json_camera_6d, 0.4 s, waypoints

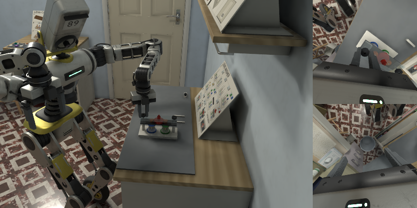R -352 40 840, -2 87 50, 49 -42 76, 110. L -63 50 1243, -2 87 50, 96 -13 25, 22. Base. Camera 1539, 2 -87 -50
{"right": {"position": [-0.352, 0.040, 0.840], "rotation": [-0.873, -0.257, 0.414, 0.487, -0.425, 0.763], "gripper": 0.110}, "left": {"position": [-0.063, 0.050, 1.243], "rotation": [-0.282, -0.480, 0.830, 0.959, -0.125, 0.253], "gripper": 0.022}, "base": [0.000, 0.000, 0.000]}

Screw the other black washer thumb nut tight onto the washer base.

{"right": {"position": [-0.352, 0.040, 0.841], "rotation": [-0.873, -0.257, 0.414, 0.487, -0.425, 0.763], "gripper": 0.110}, "left": {"position": [-0.063, 0.050, 1.244], "rotation": [-0.759, -0.336, 0.558, 0.651, -0.367, 0.664], "gripper": 0.032}, "base": [0.000, 0.000, 0.000]}
